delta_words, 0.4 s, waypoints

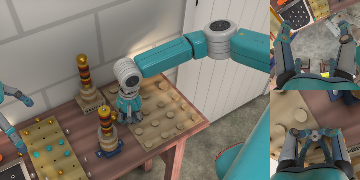R -32 808 601, 0 100 1, -73 -1 69, 24, tips 0 -19 122, 18 0 122, 0 19 122, -19 0 122. L -262 445 313, 0 100 0, 61 0 79, 126, tips 0 73 123, 73 0 123, 0 -73 123, -73 0 123. Camera 819, -1 74 67, 100 2 0

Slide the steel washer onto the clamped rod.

R right 2 up 64 near 13 close 21t500510495i485500492m500485493r514500493 L right 0
